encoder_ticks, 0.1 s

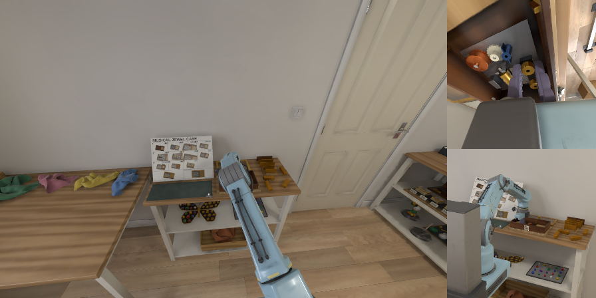R joints -17 68 -29 58 11 71 69, 736 57 837, 1 0 -100, -99 17 -1, 19. Torso joints 525. Base. Camera 29 176 1536, 85 -8 -52, -10 -100 0
1856,2820,1719,2708,2179,2856,2829,19,525,0,0,2048

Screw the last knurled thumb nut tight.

1833,2835,1649,2716,2250,2880,3089,0,525,0,0,2048
